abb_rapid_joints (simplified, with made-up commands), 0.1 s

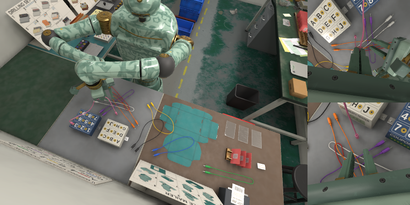R joints 101 46 -99 134 -146 68 -144, 454 -70 105, 43 43 -79, 70 -71 0, 21. L joints 126 -1 -101 67 -98 109 -20, 520 -43 241, 0 0 -100, -77 -64 0, 1. Torso joints 256. Base. Camera 762 284 875, -44 -11 -89, -35 93 6
T_ROB_R: MoveAbsJ [100.9,45.6,-99.3,134.1,-145.6,68.3,-144.1], v10, fine, tool0;
T_ROB_R: g_MoveTo 21.2;
T_ROB_L: MoveAbsJ [125.7,-0.8,-101.1,67.1,-98.0,108.8,-19.7], v10, fine, tool0;
T_ROB_L: g_MoveTo 1.5;
Set_torso [255.8];
Set_base [0.0,0.0,0.0];

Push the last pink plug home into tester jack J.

T_ROB_L: g_MoveTo 0.4;
Set_base [0.2,-0.2,0.0];
